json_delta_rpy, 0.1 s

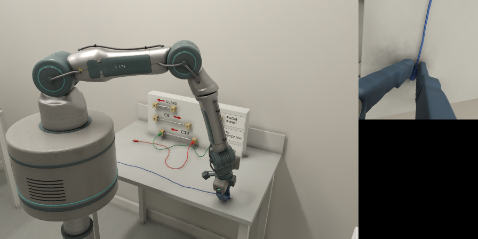R 145 -582 811, 34 -14 -93, 85 -37 37, 11. Base. Camera -914 -457 1615, 91 6 -41, 7 -100 2

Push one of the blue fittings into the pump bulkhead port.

{"arm": {"position": {"x": 0.3, "y": 0.2, "z": 6.9}, "rotation": {"roll": 0.0, "pitch": 0.3, "yaw": 0.2}, "grip": 0.09}}
